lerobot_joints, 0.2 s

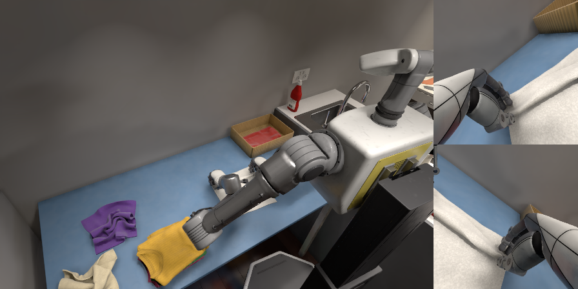R joints 47 17 -106 93 -8 -79 116, 498 58 37, 21 2 -98, 97 8 21, 10, tips 16 37 134, 25 63 135, 7 64 135, -11 64 131. L joints 5 50 -59 105 -25 -51 91, 491 282 37, 20 1 -98, -98 -7 -20, 15, tips 16 -35 134, 25 -66 135, 7 -66 135, -11 -66 132. Torso joints 907. Base. Camera -290 688 1081, 68 -33 -66, -40 -92 5
{"right_j1.pos": 47.3, "right_j2.pos": 17.1, "right_j3.pos": -105.6, "right_j4.pos": 92.5, "right_j5.pos": -7.8, "right_j6.pos": -79.5, "right_j7.pos": 115.7, "right_grip.pos": 10, "right_thumb_x.pos": 16.3, "right_thumb_y.pos": 37.0, "right_thumb_z.pos": 134.2, "right_index_x.pos": 25.0, "right_index_y.pos": 63.3, "right_index_z.pos": 134.8, "right_middle_x.pos": 6.6, "right_middle_y.pos": 63.9, "right_middle_z.pos": 135.1, "right_ring_x.pos": -11.0, "right_ring_y.pos": 63.7, "right_ring_z.pos": 131.2, "left_j1.pos": 5.2, "left_j2.pos": 49.6, "left_j3.pos": -58.8, "left_j4.pos": 105.1, "left_j5.pos": -25.1, "left_j6.pos": -51.4, "left_j7.pos": 90.6, "left_grip.pos": 14, "left_thumb_x.pos": 15.9, "left_thumb_y.pos": -34.7, "left_thumb_z.pos": 134.3, "left_index_x.pos": 24.8, "left_index_y.pos": -65.8, "left_index_z.pos": 135.2, "left_middle_x.pos": 6.7, "left_middle_y.pos": -65.9, "left_middle_z.pos": 135.2, "left_ring_x.pos": -11.0, "left_ring_y.pos": -66.2, "left_ring_z.pos": 131.5, "t1.pos": 906.5, "forward.pos": 0.0, "left.pos": 0.0, "turn_left.pos": 0.0}

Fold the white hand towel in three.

{"right_j1.pos": 48.2, "right_j2.pos": 17.5, "right_j3.pos": -104.2, "right_j4.pos": 93.5, "right_j5.pos": -3.3, "right_j6.pos": -78.1, "right_j7.pos": 113.7, "right_grip.pos": 17, "right_thumb_x.pos": 15.9, "right_thumb_y.pos": 34.2, "right_thumb_z.pos": 134.1, "right_index_x.pos": 25.0, "right_index_y.pos": 66.2, "right_index_z.pos": 135.0, "right_middle_x.pos": 6.6, "right_middle_y.pos": 66.4, "right_middle_z.pos": 135.0, "right_ring_x.pos": -11.0, "right_ring_y.pos": 67.7, "right_ring_z.pos": 131.2, "left_j1.pos": 7.3, "left_j2.pos": 50.5, "left_j3.pos": -59.8, "left_j4.pos": 106.5, "left_j5.pos": -19.1, "left_j6.pos": -53.1, "left_j7.pos": 87.9, "left_grip.pos": 19, "left_thumb_x.pos": 15.5, "left_thumb_y.pos": -32.5, "left_thumb_z.pos": 134.3, "left_index_x.pos": 24.8, "left_index_y.pos": -68.6, "left_index_z.pos": 135.3, "left_middle_x.pos": 6.7, "left_middle_y.pos": -68.7, "left_middle_z.pos": 135.3, "left_ring_x.pos": -11.0, "left_ring_y.pos": -69.0, "left_ring_z.pos": 131.5, "t1.pos": 906.6, "forward.pos": 0.0, "left.pos": 0.0, "turn_left.pos": 0.0}
